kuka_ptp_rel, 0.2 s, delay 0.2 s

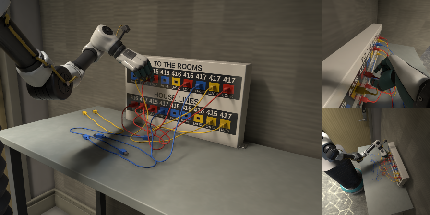R joints 37 5 75 -46 -98 114, 558 -420 1062, 46 -30 -83, -47 -88 6, 10, tips 14 29 124, 15 65 126, 7 44 72, -10 41 65, -22 40 58. Torso joints 438. Base. Camera -435 -649 1219, 95 16 -26, 18 -98 3

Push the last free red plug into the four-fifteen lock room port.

GRIP(9.0)
SET_thumb({thumb_x -0.1, thumb_y 1.5, thumb_z 0.1})
SET_index({index_x 0.0, index_y -2.9, index_z -0.5})
SET_little({little_x 0.6, little_y -0.1, little_z 1.3})
